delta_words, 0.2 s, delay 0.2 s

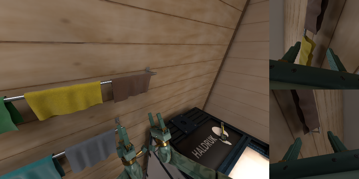R 108 344 384, -29 -82 50, 41 -58 -71, 70. L -67 368 314, -28 -82 50, -41 57 71, 70. Base. Head -11 26. Camera 1568, 0 44 90, 100 0 0

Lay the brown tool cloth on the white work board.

R left 6 up 6 away 22 tipaway 0 L right 5 up 4 away 17 tipaway 0
